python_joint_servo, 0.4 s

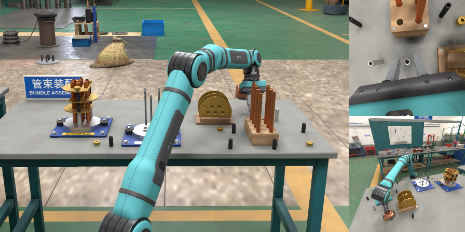R joints 52 35 66 -19 100 -42, 525 -713 62, -46 8 -88, 17 99 0, 36. Base. Camera -1176 277 680, 89 -32 -32, -34 -94 0
arm.servo_j([0.911, 0.603, 1.157, -0.325, 1.741, -0.739])
arm.gripper.move(0.036)
base.move(0.000, 0.000, 0.000)

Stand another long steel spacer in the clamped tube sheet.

arm.servo_j([0.911, 0.605, 1.179, -0.323, 1.717, -0.731])
